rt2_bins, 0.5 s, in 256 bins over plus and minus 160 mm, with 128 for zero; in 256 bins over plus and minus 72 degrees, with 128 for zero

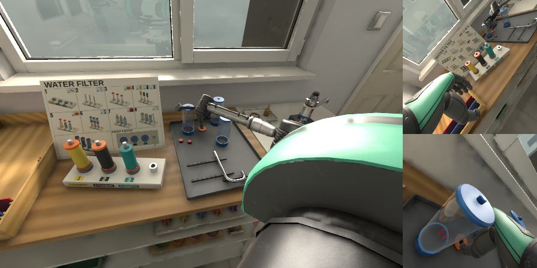R 562 -574 46, 8 -18 -98, 69 -70 18, 51, tips 15 14 124, 24 80 126, 6 80 125, -10 40 66, -22 39 60. L 496 154 261, -1 0 -100, -58 81 0, 50, tips 15 -14 124, 21 -79 125, 4 -79 125, -12 -80 122, -27 -82 109. Base. Head -45 37. Camera 93 -62 541, 52 -57 -64, -71 -70 5

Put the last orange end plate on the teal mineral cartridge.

0 119 133 127 143 134 106 117 128 128 128 128 128 128 128 128 128 128 128 128 128 128 128 128 128 128 128 128 128 122 128 128 128 128 128 128 128 128 128 128 128 128 128 128 128 128 128 128 128 128
